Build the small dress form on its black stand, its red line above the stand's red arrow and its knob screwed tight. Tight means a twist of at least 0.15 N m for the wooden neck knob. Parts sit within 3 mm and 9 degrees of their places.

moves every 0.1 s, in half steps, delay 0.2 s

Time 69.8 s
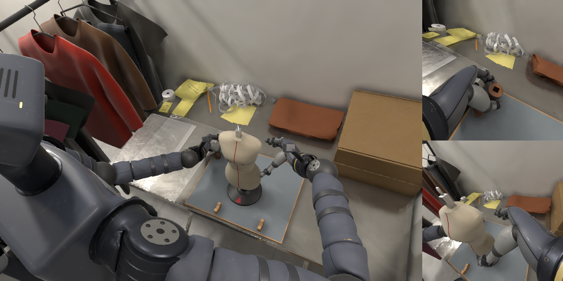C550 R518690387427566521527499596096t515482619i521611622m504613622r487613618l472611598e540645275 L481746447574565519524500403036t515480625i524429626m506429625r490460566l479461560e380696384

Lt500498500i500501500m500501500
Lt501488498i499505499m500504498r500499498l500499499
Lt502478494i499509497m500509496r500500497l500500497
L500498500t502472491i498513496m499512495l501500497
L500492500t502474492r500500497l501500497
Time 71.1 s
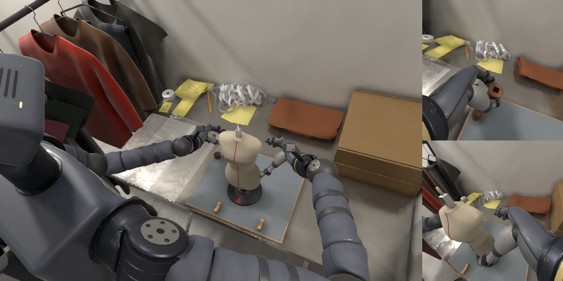C550 R518690387427565521527499596096t515482619i521611622m504613622r487613618l472611598e540645275 L483726442577564503504500400031t515478624i523432625m506432625r490460559l479460553e369691395

L515404467500538500500e476444572
L517402468500538500500r500499499l500499499
L517402468500540500500
L518402466498540499500
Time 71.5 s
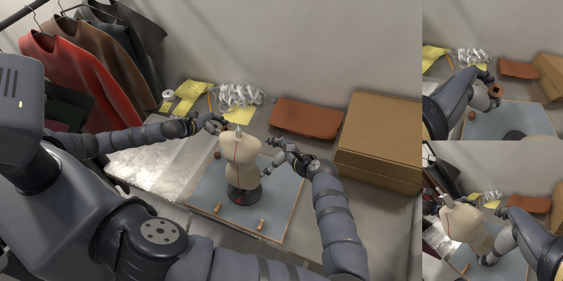C550 R518690387427566521527499596096t515482619i521611622m504613622r487613618l472611598e540645275 L486705435575564482476500403031t515478624i523432625m506432625r490459557l478459552e364680410

L516402465498538499500r499499499
L516402465500538500500e508424559
L518402466500538500500e514422555
L518404466500538500500e519426546
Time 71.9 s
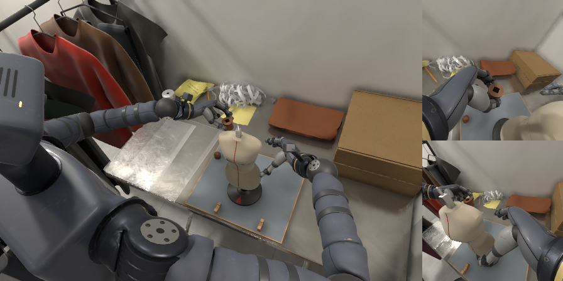C550 R518690387427566521527499596096t515482619i521611622m504613622r487613618l472611598e540645275 L489685426566564461450500413031t515478624i523432625m506432625r490458556l478459551e365665423

L518406464498538499500e524432537
L518408459498538499500
L519410456500538500500
L517416453500538500500
